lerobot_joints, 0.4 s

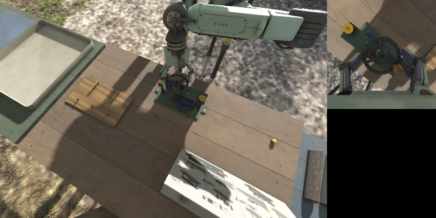R joints -32 112 71 130 78 96 -113, 560 -198 961, 31 6 -95, 21 -98 1, 96. Torso joints 618. Base. Camera 928 -229 1496, -41 -4 -91, -3 100 -2
{"j1.pos": -32.0, "j2.pos": 112.1, "j3.pos": 71.4, "j4.pos": 129.6, "j5.pos": 78.5, "j6.pos": 96.1, "j7.pos": -112.7, "grip.pos": 80, "t1.pos": 617.9, "forward.pos": 0.0, "left.pos": 0.0, "turn_left.pos": 0.0}

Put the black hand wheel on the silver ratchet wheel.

{"j1.pos": -32.0, "j2.pos": 111.6, "j3.pos": 72.8, "j4.pos": 130.4, "j5.pos": 79.7, "j6.pos": 95.2, "j7.pos": -113.3, "grip.pos": 73, "t1.pos": 618.0, "forward.pos": -0.1, "left.pos": 0.0, "turn_left.pos": 0.0}
